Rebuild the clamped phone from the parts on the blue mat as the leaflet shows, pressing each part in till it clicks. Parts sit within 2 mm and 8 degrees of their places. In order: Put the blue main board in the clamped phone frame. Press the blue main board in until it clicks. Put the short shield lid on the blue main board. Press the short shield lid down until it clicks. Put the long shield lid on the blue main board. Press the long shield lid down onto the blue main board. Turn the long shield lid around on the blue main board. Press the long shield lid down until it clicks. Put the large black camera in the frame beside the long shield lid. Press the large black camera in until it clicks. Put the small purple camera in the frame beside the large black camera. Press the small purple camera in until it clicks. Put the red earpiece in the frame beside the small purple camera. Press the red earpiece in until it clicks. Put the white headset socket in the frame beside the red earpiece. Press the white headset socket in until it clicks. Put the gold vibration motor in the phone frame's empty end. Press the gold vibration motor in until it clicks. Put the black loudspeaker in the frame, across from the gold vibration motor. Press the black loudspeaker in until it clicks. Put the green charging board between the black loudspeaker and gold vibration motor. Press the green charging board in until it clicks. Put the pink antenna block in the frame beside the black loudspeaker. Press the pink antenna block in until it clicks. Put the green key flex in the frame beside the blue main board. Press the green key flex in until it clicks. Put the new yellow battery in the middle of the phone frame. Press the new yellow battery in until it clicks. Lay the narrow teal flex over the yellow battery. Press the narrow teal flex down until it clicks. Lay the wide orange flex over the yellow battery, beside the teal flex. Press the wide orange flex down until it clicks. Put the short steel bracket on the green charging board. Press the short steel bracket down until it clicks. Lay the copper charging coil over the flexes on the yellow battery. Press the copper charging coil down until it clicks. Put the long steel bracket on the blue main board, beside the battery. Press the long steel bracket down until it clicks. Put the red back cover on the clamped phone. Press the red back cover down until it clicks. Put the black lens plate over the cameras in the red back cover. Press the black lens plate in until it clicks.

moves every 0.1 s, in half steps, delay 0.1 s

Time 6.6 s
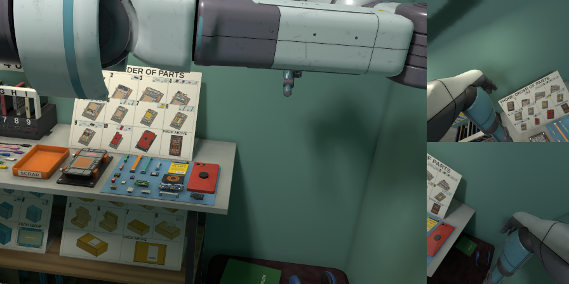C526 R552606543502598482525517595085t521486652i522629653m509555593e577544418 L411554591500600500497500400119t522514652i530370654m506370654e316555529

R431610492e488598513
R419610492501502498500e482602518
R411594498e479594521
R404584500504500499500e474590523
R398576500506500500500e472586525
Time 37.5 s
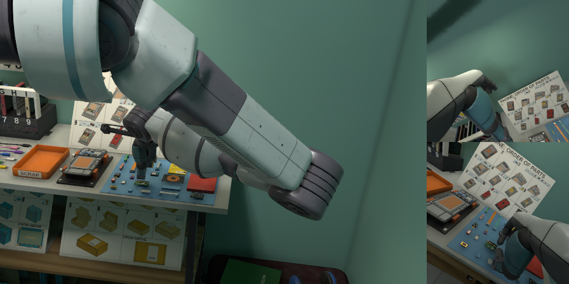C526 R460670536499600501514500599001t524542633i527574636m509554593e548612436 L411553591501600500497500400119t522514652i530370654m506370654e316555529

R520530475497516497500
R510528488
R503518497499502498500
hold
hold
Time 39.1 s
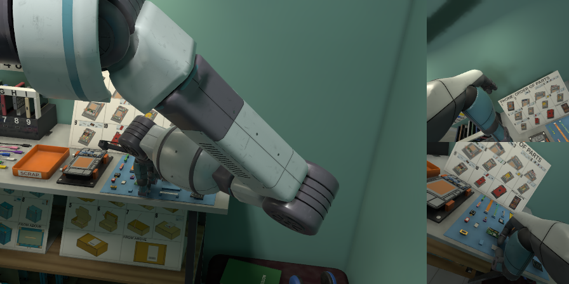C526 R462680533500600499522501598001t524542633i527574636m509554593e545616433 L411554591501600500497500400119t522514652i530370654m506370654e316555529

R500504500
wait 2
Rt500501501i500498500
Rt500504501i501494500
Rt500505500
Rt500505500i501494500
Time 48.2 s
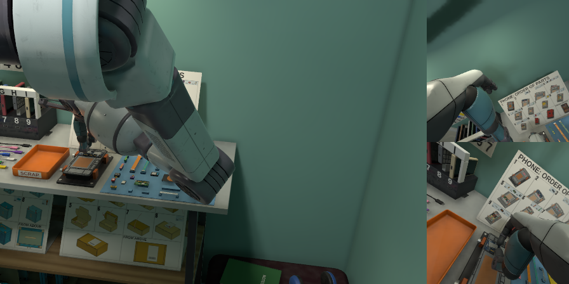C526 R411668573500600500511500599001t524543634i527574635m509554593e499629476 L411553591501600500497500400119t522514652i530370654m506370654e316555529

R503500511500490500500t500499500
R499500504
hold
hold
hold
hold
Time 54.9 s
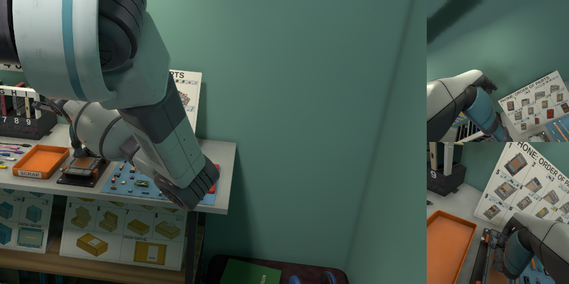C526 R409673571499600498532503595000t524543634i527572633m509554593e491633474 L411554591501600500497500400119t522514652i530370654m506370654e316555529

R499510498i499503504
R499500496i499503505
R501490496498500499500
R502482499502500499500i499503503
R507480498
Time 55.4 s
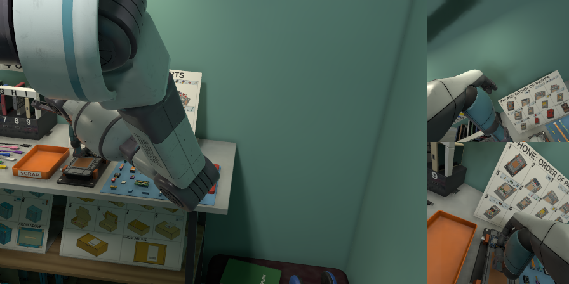C526 R409672570499600497532503595000t524544634i527574637m509554593e491633474 L411554592501600500497500400119t522514652i530370654m506370654e316555529

R507482496502500499500i500499499
R505492497502500499500i501498498
hold
Ri500499499
hold
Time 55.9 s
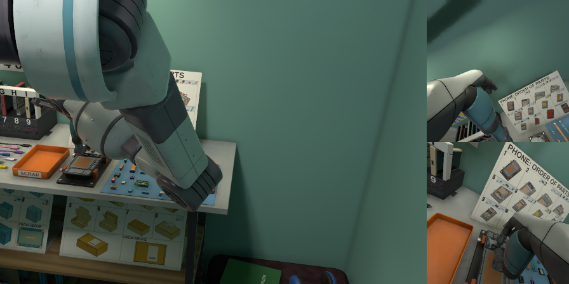C526 R410669570500600500532500595000t524543634i527574636m509554593e492633474 L411554591501600500497500400119t522514652i530370654m506370654e316555529

R502500501
hold
hold
hold
R503498511500482500500t500499500i500501500e522486509
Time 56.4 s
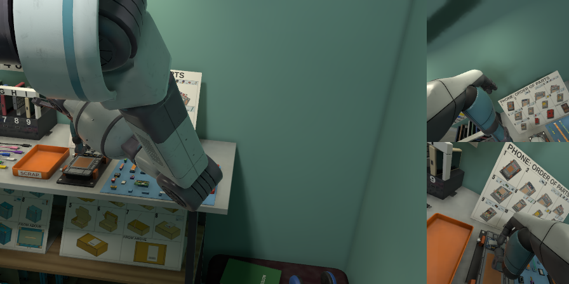C526 R411669570500600500532500595000t524543634i527573636m509554593e492633474 L411554591501600500497500400119t522514652i530370654m506370654e316555529

R506496523500466500500e540474514
R509496526500462500500e542472515
R508500521500466500500e536476511
R502502513499478502500
hold
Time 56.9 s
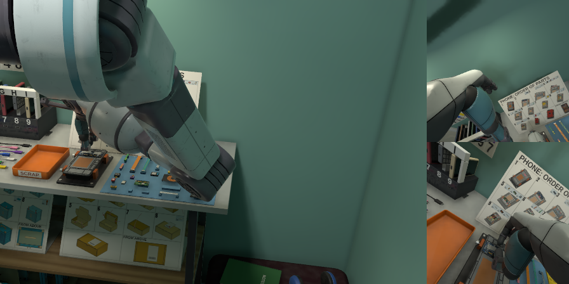C526 R412668575501600500506500600001t524543634i527574636m509554593e501627478 L411554591500600500497500400119t522514652i530370654m506370654e316555529

hold
hold
hold
R502500501
hold
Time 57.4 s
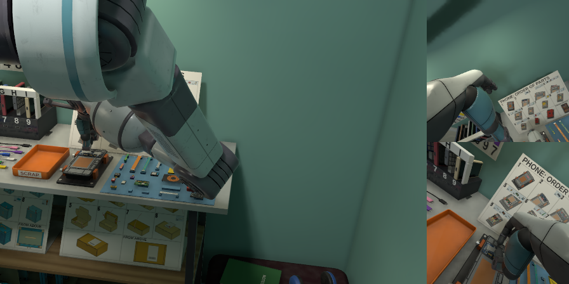C526 R412668575500600500504500600001t524542634i527574636m509554593e501627477 L411554591501600500497500400119t522514652i530370654m506370654e316555529

hold
R494508500
R490514499
R490518499
R494516500
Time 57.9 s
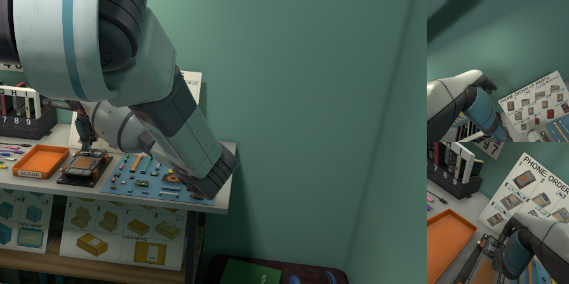C526 R411670575500600500504500600001t524542634i527574636m509554593e500628477 L411554591501600500497500400119t522514652i530370654m506370654e316555529

R498514499
R500512500
R500508500
R500504500
hold
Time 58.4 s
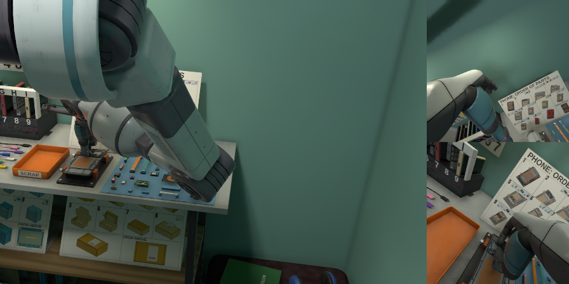C526 R410673575500600500504500600001t524542634i527574636m509554593e499628477 L411554591501600500497500400119t522514652i530370654m506370654e316555529

hold
Rt500504500i500496500
Rt500505500i501495500
Rt500505500i501495500
Rt500500499i500499499
R500502500t500502498i500497498m500500498
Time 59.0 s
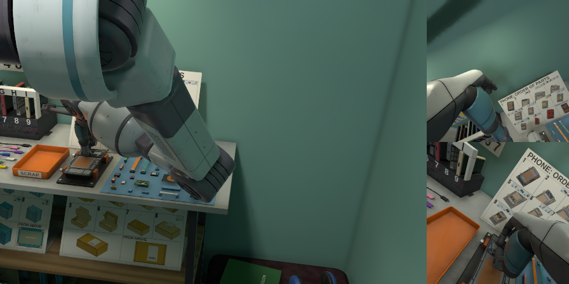C526 R410673575500600500504500600000t524545634i527571637m509554593e499628477 L411554591501600500497500400119t522514652i530370654m506370654e316555529

Rt501503497i501496497m500499496
Ri501496498
Rm500500496
Rm500500496
Rm500500496
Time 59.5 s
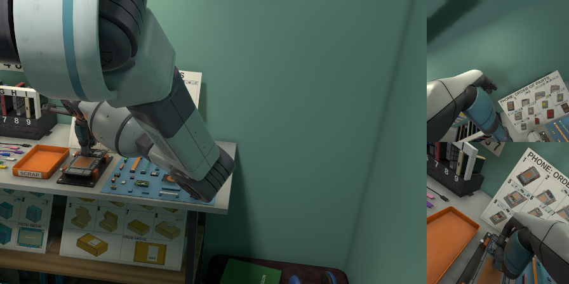C526 R410673575500600500504500600000t524545633i527571636m509554587e499628476 L411554591501600500497500400119t522514652i530370654m506370654e316555529

Rm500500496
R501500498500510500500
R499500498500526500500m500501497
R499500498500528500500
R499500498501516498500
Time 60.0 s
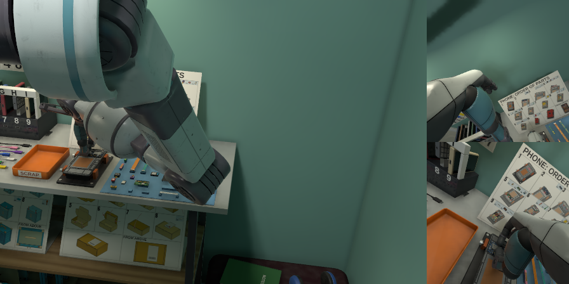C526 R410673575499600500518500598000t524544633i527572636m509554582e495631476 L411554592501600500497500400119t522514652i530370654m506370654e316555529

Rm500501498
R501502498
R501502498500500500500
hold
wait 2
R501502498500506500500
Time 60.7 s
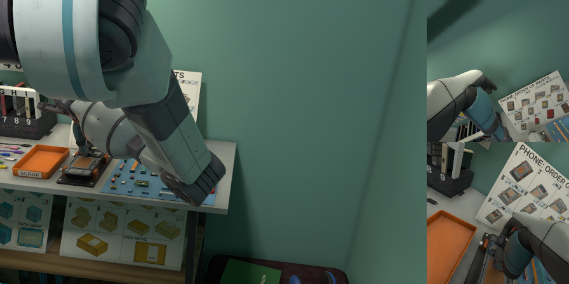C526 R410673575500600500520500598000t523544633i527572636m509555580e494631476 L411554591501600500497500400119t522514652i530370654m506370654e316555529

R501502498500514500500
R499502498500516500500e484504504
R499502498500516500500
hold
hold
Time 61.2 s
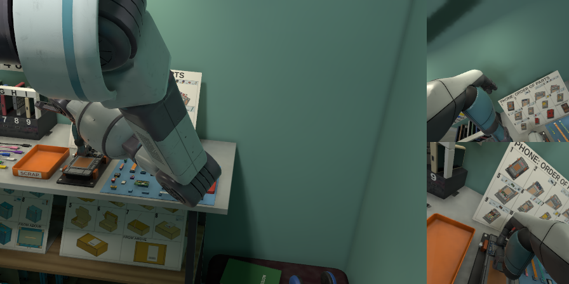C526 R410673575499600500531500595000t522544633i527573636m509555580e491632476 L411554591501600500497500400119t522514652i530370654m506370654e316555529

Rt502503499i500496498
Rt501501500i500499500
Rt500499500i500501500
hold
Rt500499500
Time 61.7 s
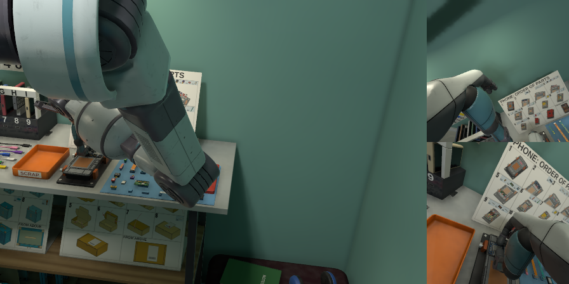C526 R410673575500600500531500595000t522544633i527574636m509555580e491632476 L411554591501600500497500400119t522514652i530370654m506370654e316555529

R501498498
hold
R500494500
R501490498
R499490491498502499500
R496494484496502501500t501500500m500499505
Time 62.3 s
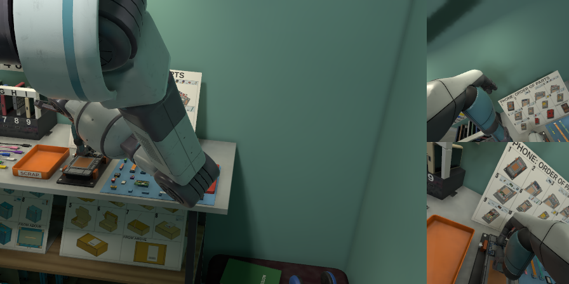C526 R410672575500600500531500595001t522543633i527574636m509555580e491632476 L411554591501600500497500400119t522514652i530370654m506370654e316555529

R496498480496500501500m500500507
R496502480496500501500t501500500m500500507
R498506487i500500499m500500507
R499510496t501500500m500499505
R500512500m500500504
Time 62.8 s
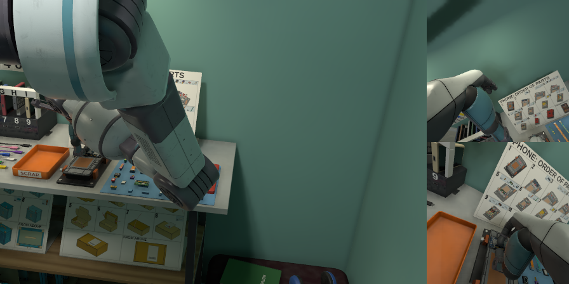C526 R409672570499600497532503595001t523543633i527574636m509555589e491633475 L411554591501600500497500400119t522514652i530370654m506370654e316555529

R499514502
R500518500
R499520498i499501502
R499520498
R499518498i499502504
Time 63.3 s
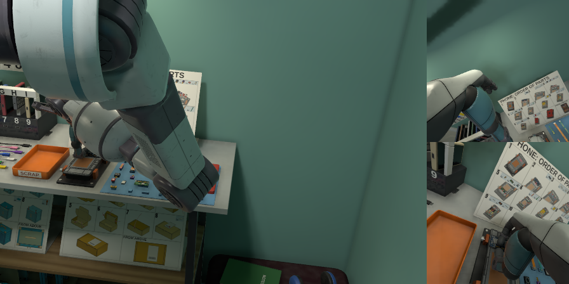C526 R409673571499600498532502595000t524543633i527572633m509555592e490633474 L411554591500600500497500400119t522514652i530370654m506370654e316555529

R499510498
R499500498i499503505
R501490498498498499500
R503482497501498498500i499503503e508492507
R507480498502500499500e513490506
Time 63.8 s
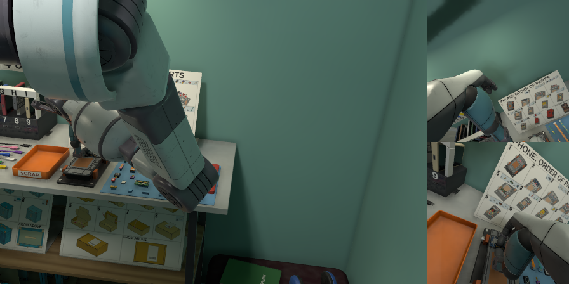C526 R409672570499600498531503595001t524543633i527573636m509555592e491634474 L411554591501600500497500400119t522514652i530370654m506370654e316555529

R509482499504500499500i500500499
R505492497502500499500i500498498
hold
R500502500i500499499
hold
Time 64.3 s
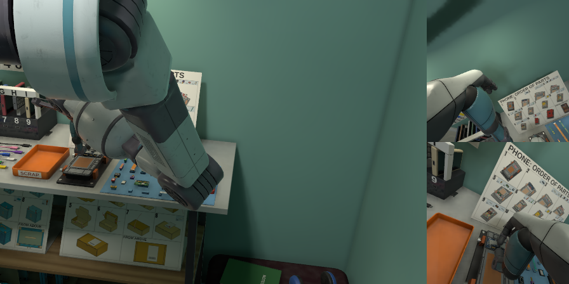C526 R410669570500600500531500595001t524543633i527573636m509555593e493632474 L411554591501600500497500400119t522514652i530370654m506370654e316555529

hold
R500500500
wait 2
R503498511500484500500t500499500i500501500
R506496523500468500500
R509496526500464500500
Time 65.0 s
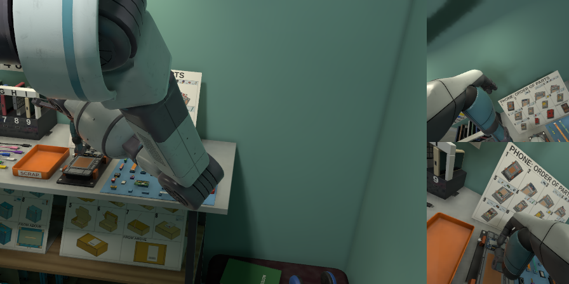C526 R410669571500600500527500596001t524543633i527573636m509555593e494632475 L411554591501600500497500400119t522514652i530370654m506370654e316555529

R508500523499466502500
R504498514499478502500
hold
R498500499
hold
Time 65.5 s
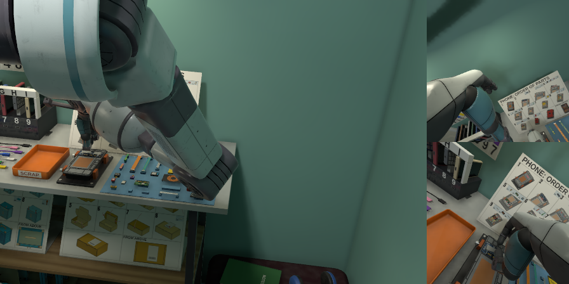C526 R412668575500600500504500600002t524542633i527574636m509555593e501627477 L411554591501600500497500400119t522514652i530370654m506370654e316555529

hold
hold
R494508500
R489514501
R490518499
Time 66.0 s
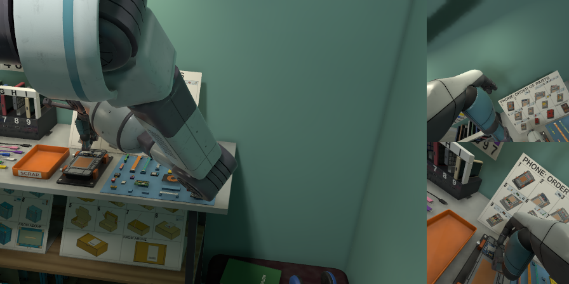C526 R411669575500600500504500600002t524542633i527574636m509555593e500628477 L411554591500600500497500400119t522514652i530370654m506370654e316555529

R494518500
R498516499
R500512500
R500508500
R500504500
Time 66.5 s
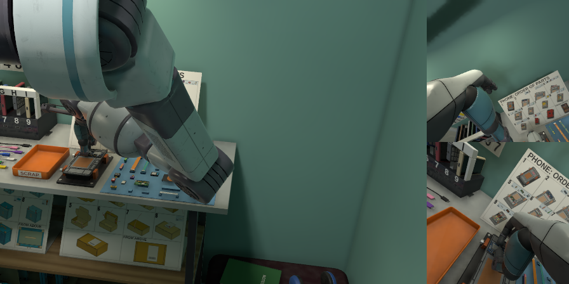C526 R410673575500600500504500600002t524542633i527574636m509555593e498629476 L411554591501600500497500400119t522514652i530370654m506370654e316555529

hold
hold
Rt500504500i500496500
Rt500505500i500495500
Rt500505500i501495500
Rt500501500i500499499
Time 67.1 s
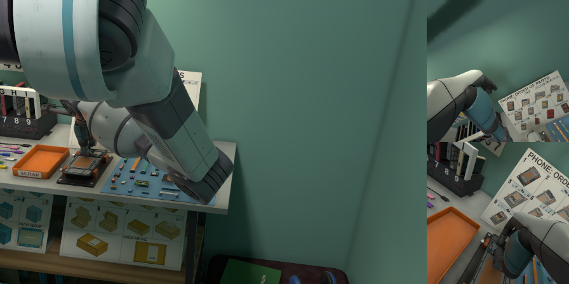C526 R410673575500600500504500600000t524545634i527571637m509555593e499629476 L411554591501600500497500400119t522514652i530370654m506370654e316555529

Rt501501498i501497498
Rt501503497i501496497m500499496
hold
Rt500503499m500500496
Rm500500496
Rm500500496
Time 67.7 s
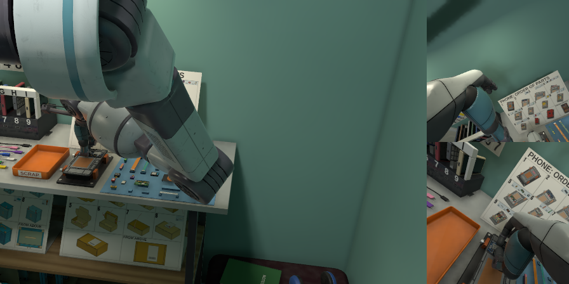C526 R410673575500600500504500600000t524544633i527571636m509554588e499629476 L411554591501600500497500400119t522514652i530370654m506370654e316555529

Rm500500496
R501500498500510500500m500500496e493502502
R499500498500528500500e475510501
R499500498500530500500m500501497
hold
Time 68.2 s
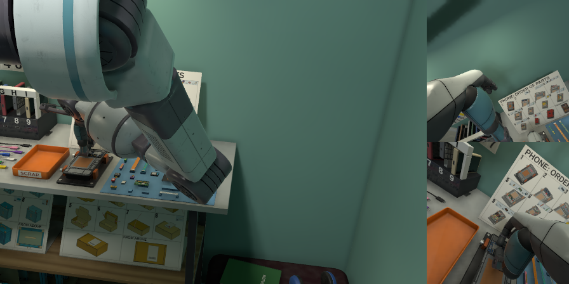C526 R410673575500600500514500599000t524545633i527572636m509554582e496630476 L411554591500600500497500400119t522514652i530370654m506370654e316555529

hold
hold
hold
hold
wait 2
R501500498500508500500
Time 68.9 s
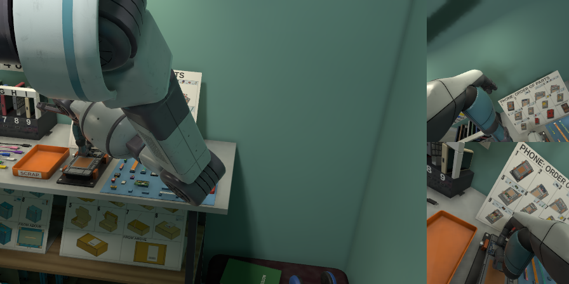C526 R410673575500600500520500598000t523544633i527572636m509555581e494631476 L411554591501600500497500400119t522514652i530370654m506370654e316555529

R499500498500516500500
R499500498500518500500
R499500498500518500500t503504498
hold
hold
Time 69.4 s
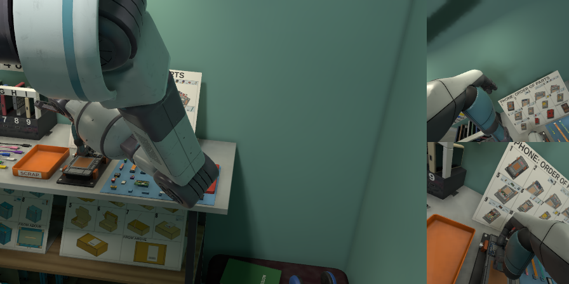C526 R409673575499600500532501595000t522544633i527573636m509555581e490632476 L411554592501600500497500400119t522514652i530370654m506370654e316555529

R501502498501502498500
hold
hold
Rt503503499i500496499
Rt501501500i500499500
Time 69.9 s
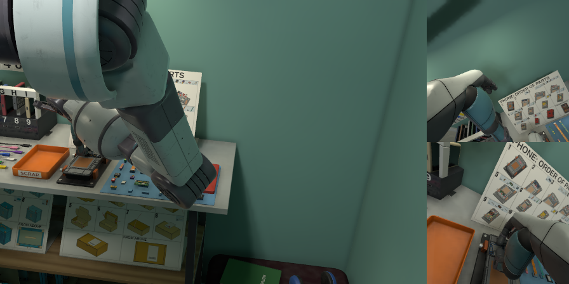C526 R409673575500600500533500594000t522544633i527573636m509555581e489633476 L411554591501600500497500400119t522514652i530370654m506370654e316555529

Rt500499500i500501500
hold
hold
R501498498
R500496500
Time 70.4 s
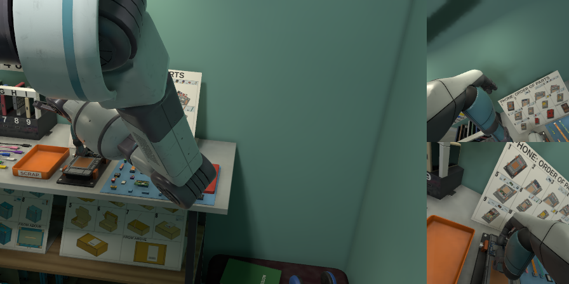C526 R409673575500600500534500594001t522543633i527574636m509555581e489633476 L411554591501600500497500400119t522514652i530370654m506370654e316555529

R500494500
R501490498
R499490491499500502500m500499503
R496494484497500503500t501500500m500499507
R498500480496500501500t502500500i500500499m500500507
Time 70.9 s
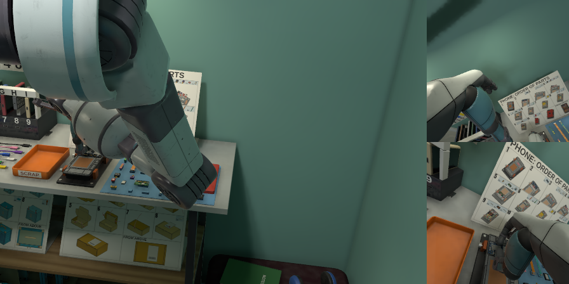C526 R409671574499600499534501594001t522543633i527574636m509555582e489633476 L411554591501600500497500400119t522514652i530370654m506370654e316555529

R498502480496500501500m500500507
R498506487m500500505
R499510496m500500504
R500512500
R499514502
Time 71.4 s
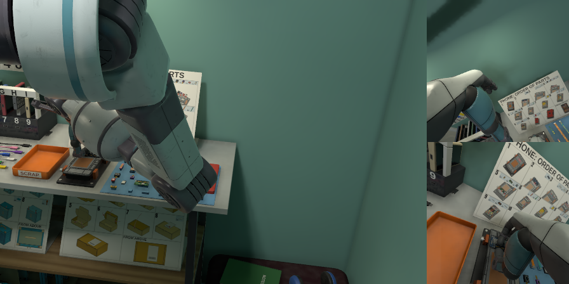C526 R409673570499600497534503594001t524543633i527574635m509554592e490634474 L411554591501600500497500400119t522514652i530370654m506370654e316555529

R498516499i499500501e502498501
R499520498
R499520498
R499518498i499502503
R499510498i499502504
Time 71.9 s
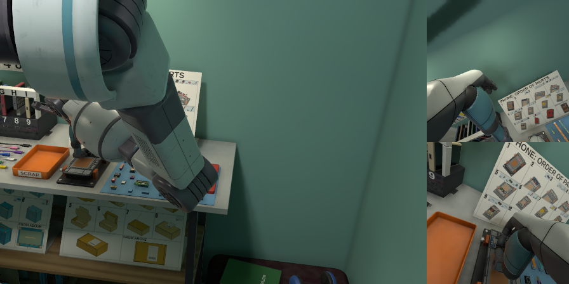C526 R409673571498600498534502594000t524543633i527572633m509554592e490633474 L411554591500600500497500400119t522514652i530370654m506370654e316555529

R499502498
R501490496i499503504
R503482497501500498500
R507478498503500497500
R507482498505500497500i500499499
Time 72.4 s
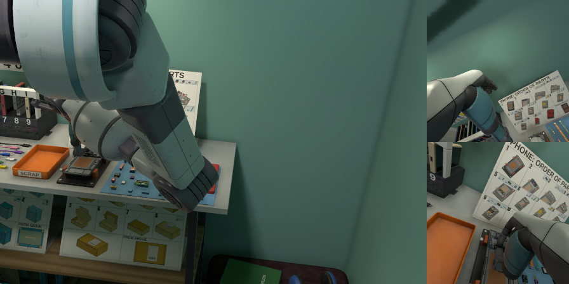C526 R410670570500600499534501594001t524543633i526575637m509554592e491633474 L411554592501600500497500400119t522514652i530370654m506370654e316555529

R505492497i500499498
hold
Ri500499499
hold
hold
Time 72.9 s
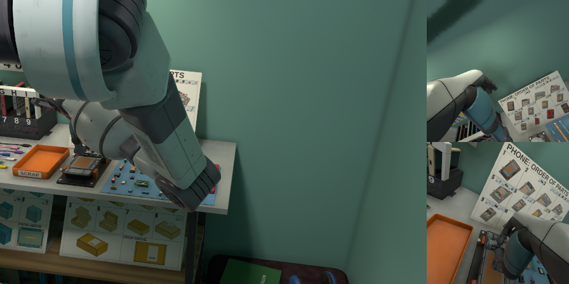C526 R410669570500600500534500594001t524543633i527574636m509554592e491633474 L411554591501600500497500400119t522514652i530370654m506370654e316555529

hold
R503498511500482500500t500499500i500501500
R506496523498466499500
R508496528498460499500e547472518
R506500523499464502500e543474515
R506500514499478502500e527484506
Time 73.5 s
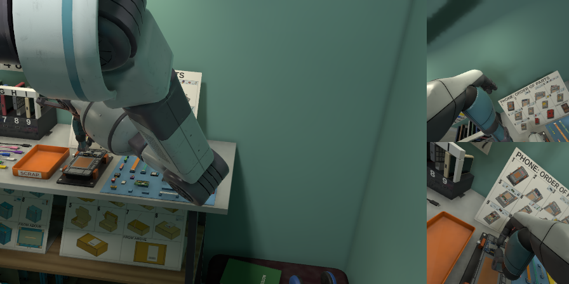C526 R411668574501600500511500599002t524542634i527574636m509555592e499628477 L411554591501600500497500400119t522514652i530370654m506370654e316555529

hold
hold
hold
hold
hold
